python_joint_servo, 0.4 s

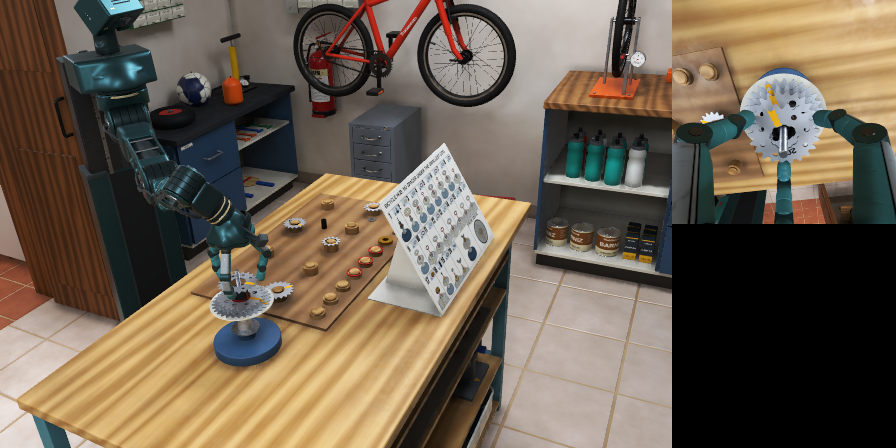R joints 5 74 41 42 -105 110, 681 15 171, 0 0 -100, -19 -98 0, 78, tips 0 -47 152, 41 24 152, -41 24 152. Torso joints 590. Base. Camera 1764 -381 849, -77 46 -45, 54 84 -7
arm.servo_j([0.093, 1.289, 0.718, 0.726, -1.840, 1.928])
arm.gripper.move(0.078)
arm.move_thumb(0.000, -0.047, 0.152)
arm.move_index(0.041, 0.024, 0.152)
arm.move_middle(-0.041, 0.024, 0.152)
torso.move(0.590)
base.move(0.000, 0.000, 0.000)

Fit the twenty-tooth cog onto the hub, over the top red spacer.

arm.servo_j([0.093, 1.268, 0.719, 0.723, -1.825, 1.913])
arm.gripper.move(0.064)
arm.move_thumb(0.000, -0.044, 0.152)
arm.move_index(0.036, 0.023, 0.152)
arm.move_middle(-0.036, 0.021, 0.152)
